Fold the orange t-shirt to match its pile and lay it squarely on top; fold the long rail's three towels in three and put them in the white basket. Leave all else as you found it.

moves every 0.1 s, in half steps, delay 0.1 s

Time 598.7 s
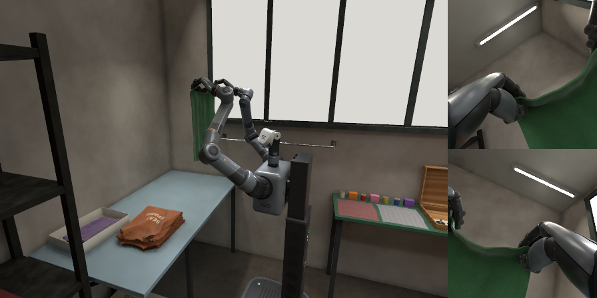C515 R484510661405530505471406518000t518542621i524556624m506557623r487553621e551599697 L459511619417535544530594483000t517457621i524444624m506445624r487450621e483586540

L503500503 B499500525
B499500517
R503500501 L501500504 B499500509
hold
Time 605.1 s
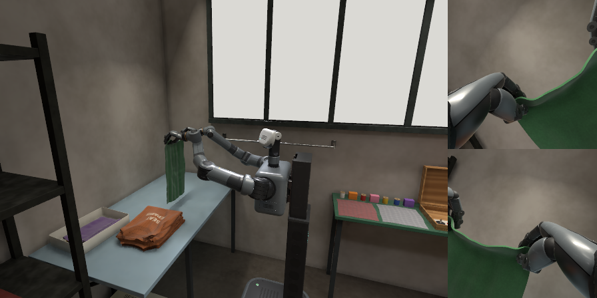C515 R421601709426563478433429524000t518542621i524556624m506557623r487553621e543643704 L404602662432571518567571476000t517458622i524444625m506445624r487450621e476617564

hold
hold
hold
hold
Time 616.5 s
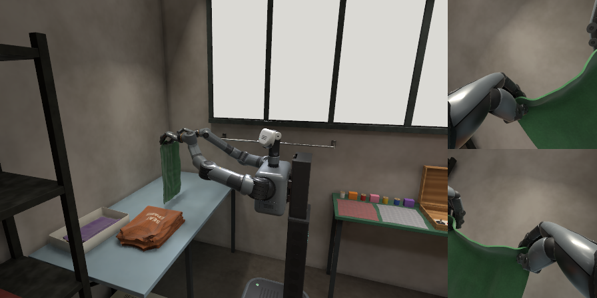C515 R411603712422559479437426522000t518542621i524556624m506557623r487553621e537642700 L395603665428567520563574477000t517458622i524444625m506445624r487451621e478619570

R493506503 L493506503
hold
hold
hold
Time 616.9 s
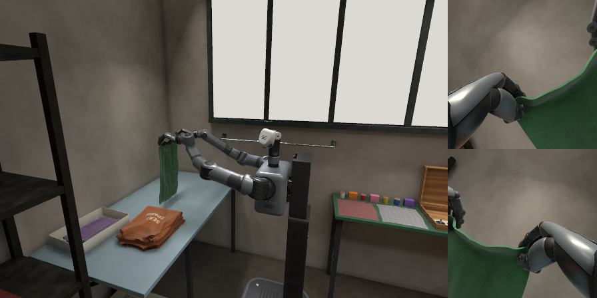C515 R409604713422558479438424522000t518542621i524556624m506557623r487553621e536642699 L392605666427566520562575478000t517458622i524444625m506445624r487451621e479620572

hold
hold
hold
hold
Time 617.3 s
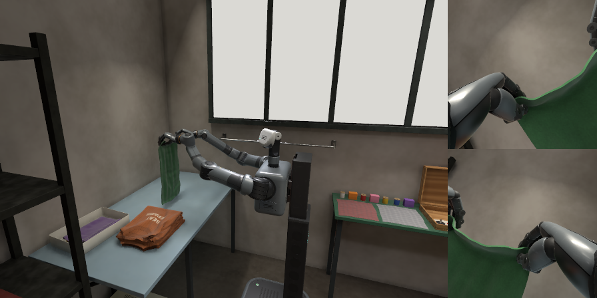C515 R409604713422558479438424522000t518542621i524556624m506557623r487553621e536642699 L392605666427566520562575478000t517458622i524444625m506445624r487451621e479620572

hold
hold
hold
hold
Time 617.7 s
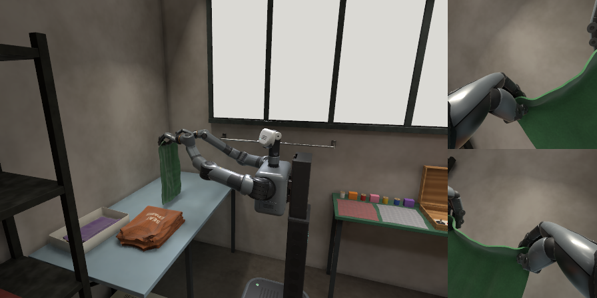C515 R409604713421558479438424522000t518542621i524556624m506557623r487553621e536642699 L392605666427566520562575478000t517458622i524444624m506445624r487451621e479620572

hold
hold
hold
hold
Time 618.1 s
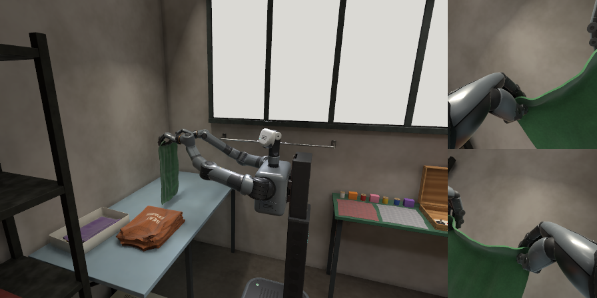C515 R409604713422558479438424522000t518542621i524556624m506557623r487553621e536642699 L392605666427566520562575478000t517458622i524444625m506445624r487451621e479620572

hold
hold
hold
hold
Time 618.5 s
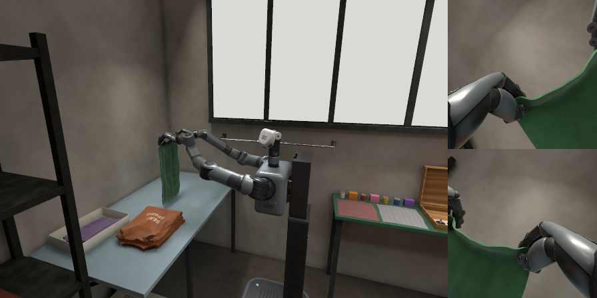C515 R409604713422558479438424522000t518542621i524556624m506557623r487553621e536642699 L392605666427566520562575478000t517458622i524444624m506445624r487451621e479620572

hold
hold
hold
hold
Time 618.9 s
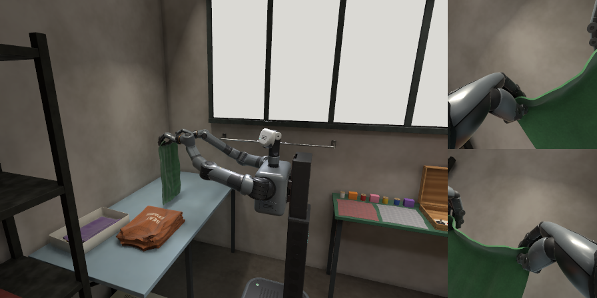C515 R409604713421558479438424522000t518542621i524556624m506557623r487553621e536642699 L392605666427566520562575478000t517458622i524444624m506445624r487451621e479620572

hold
hold
hold
hold
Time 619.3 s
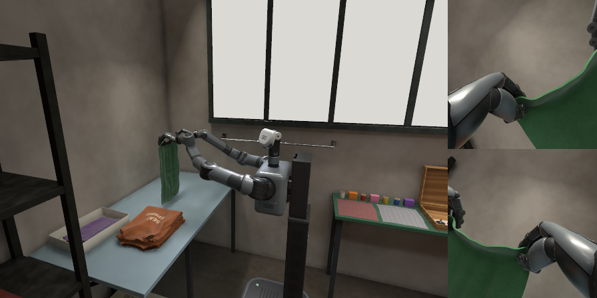C515 R409604713422558479438424522000t518542621i524556624m506557623r487553621e536642699 L392605666427566520562575478000t517458622i524444624m506445624r487451621e479620572

R511504496499500498500 L511504496499500498500
R523510493499502496500 L521510492498500494500
R533514492498502494500 L531516490499500492500
R538518488497500493500 L538520488499500492500
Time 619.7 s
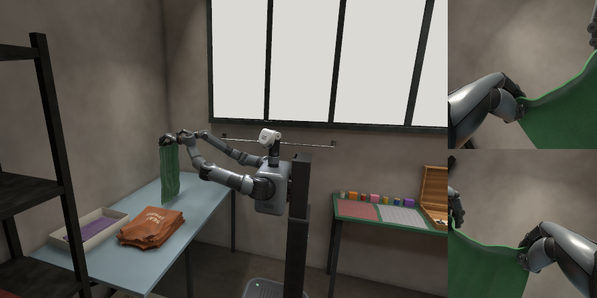C515 R411606712422559479437426522000t518542621i524556624m506557623r487553621e538644700 L394606665429567520563574477000t517458622i524444624m506445624r487451621e478620570

R544524485498500490500e542518525 L544526485497500493500e485504467
R547528484498500490500 L547530482496498491500
R551532483496498491500 L549532483496498489500
R549530483496498491500 L549532483496500491500
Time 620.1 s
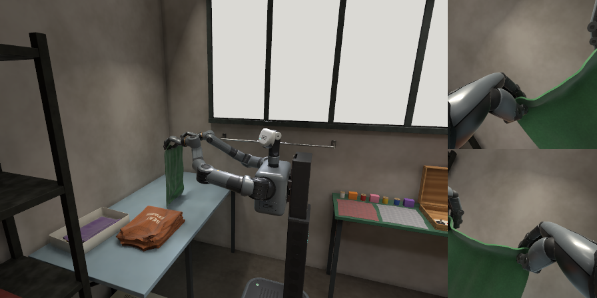C515 R421611709426564479433430524000t518542621i524556624m506557623r487553621e547649705 L404612662433572518568570477000t517458622i524444624m506445624r487451621e475622562

R547532484496500491500 L547532484496500491500
R547534482496500491500 L545534483496500491500
R545536483496498489500 L544536485496500489500e495508481
R544536485495498487500 L544538485495500487500e496504484
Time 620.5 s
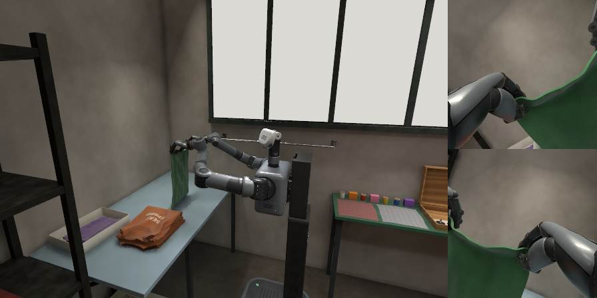C515 R432619705430568477428435526000t518542621i524556624m506557623r487553621e557654709 L415620658438576517572564475000t517458622i524444624m506445624r487451621e473626557

R544538487496500489500 L544540485495500487500
R542540486496500489500 L541540484496500489500
R541540484496498489500 L539540485496500491500
R541540484496498489500 L542540486496500489500
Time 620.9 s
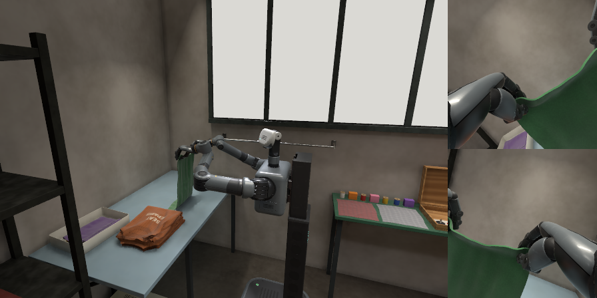C515 R441628702436573475423443528000t518542621i524556624m506557623r487553621e566657711 L425628654445582514577557473000t517458622i524444624m506445624r487451621e472628552

R542540486498500488500 L542540486496500489500
R542540486498500488500 L542540486495500487500
R542540486495500487500 L540540487495500487500
R541540484495500487500 L539540485495500487500e498510490
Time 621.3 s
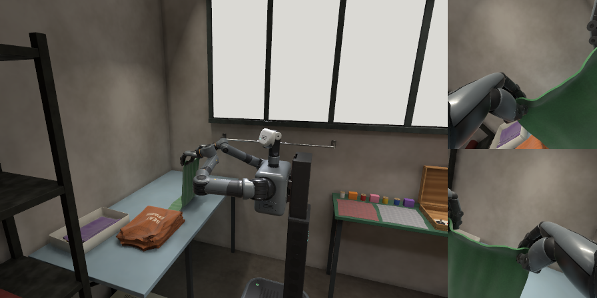C515 R451637698443577473418450529000t518542621i524556624m506557623r487553621e576660712 L434638651452587512582550471000t517458622i524444624m506445624r487451621e471633550

R541540484495498487500 L541542484495498487500
R542538486495498487500 L542540486495498487500
R542540486495500487500 L543542488495500487500
R540540487497500486500 L540540487495500487500
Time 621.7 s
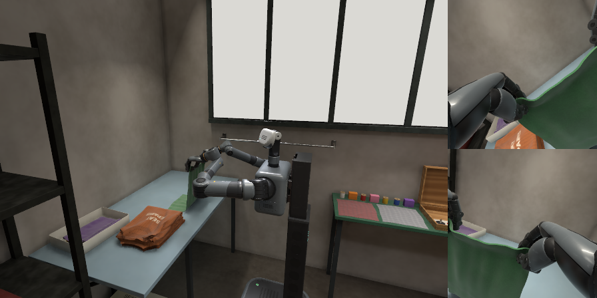C515 R460646695451581469414459530000t518542621i524556624m506557623r487553621e585661712 L443647648460591509586541470000t517458622i524444624m506445624r487451621e471636548

R535538486497500486500 L535538486495500487500
R532532488496500489500 L532532488496500489500
R526526490497500493500 L524526491497500493500
R521520494498500494500 L519520495498500494500
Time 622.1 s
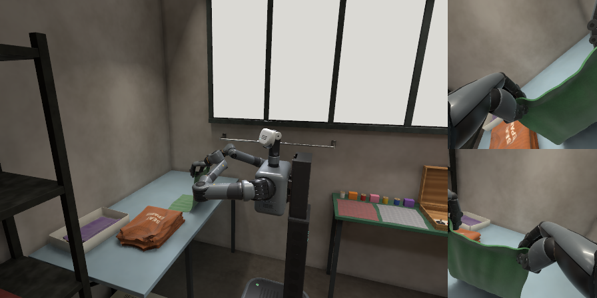C515 R468655692458585467411468532000t517542621i524556624m506557623r487553621e592662711 L452655645469595506590532469000t517458622i524444624m506445624r487451621e471641547

R511510496 L511512496
hold
hold
hold
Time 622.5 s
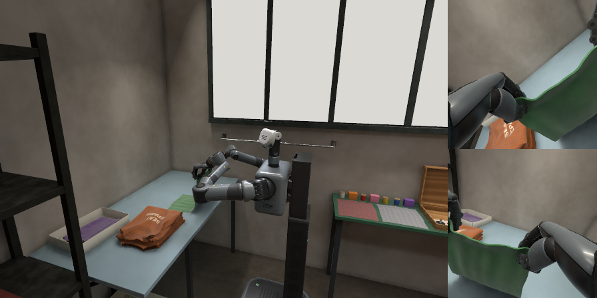C515 R471657691460585466410470532000t517542621i524556624m506557623r487553621e595663710 L455658644471596505590529469000t517458622i524444624m506445624r487451621e471642547

hold
hold
hold
hold
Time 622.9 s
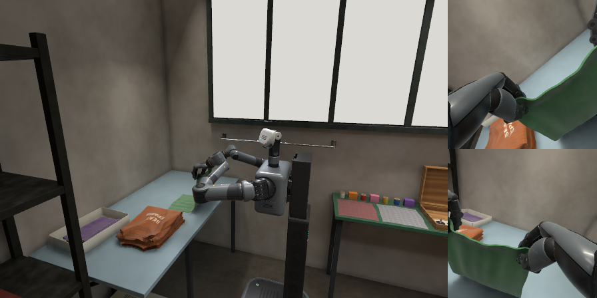C515 R471657691460585466410471532000t517542621i524556624m506557623r487553621e595663710 L455658644471596505590529469000t517458622i524444624m506445624r487451621e471642547

hold
hold
hold
hold
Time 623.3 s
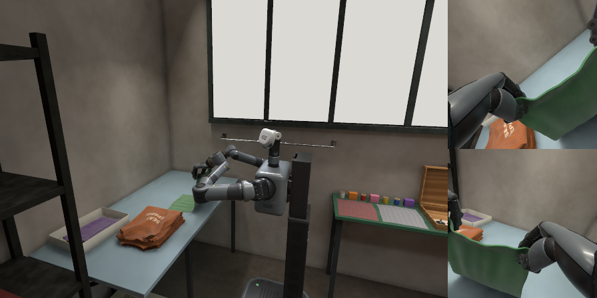C515 R471657691460585466410471532000t517542621i524556624m506557623r487553621e595663710 L455658644471596505590529469000t517458622i524444624m506445624r487451621e471642547

hold
hold
hold
hold
R507504497499498496500 L507504497499500496500e499494498
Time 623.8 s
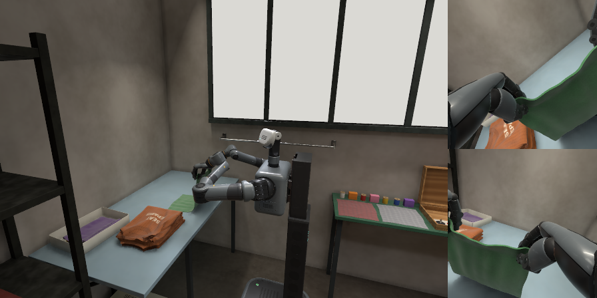C515 R471657691460585466410471532000t517542621i524556624m506557623r487553621e595663710 L455658644471596505590529469000t517458622i524444624m506445624r487451621e471642547

R517510494496498491500 L517508494496500491500
R525514488497500486500 L524512489495500487500
R531516486496500484500 L529516487494500485500
R535520485493500481500 L535520486493500481500
